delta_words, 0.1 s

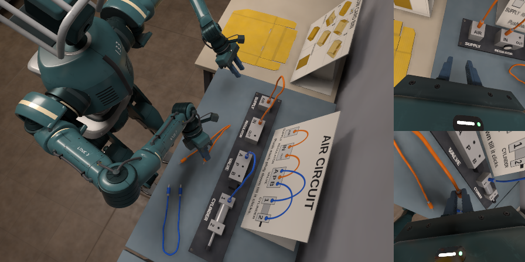R -15 868 322, 30 88 -36, 58 -47 -67, 12. L 133 865 697, 55 79 -26, -43 0 -91, 32. Base. Camera 1836, -5 90 44, 100 5 0

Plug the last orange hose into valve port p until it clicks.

R right 22 up 4 near 2 tipaway 7 cw 6 tipright 10 close 12 L right 0
